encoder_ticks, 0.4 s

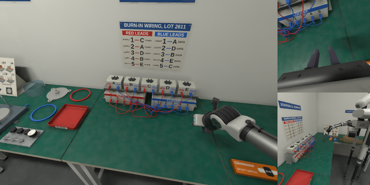R joints 100 107 -97 127 80 -46 36, 670 -235 156, 55 -1 -84, -2 -100 0, 30. Torso joints 653. Base. Head 7 39. Camera 255 11 656, 77 10 -63, 13 -99 0
3182,3260,946,3489,2961,1524,2456,30,653,0,0,2048,2130,2488

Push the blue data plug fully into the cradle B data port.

done
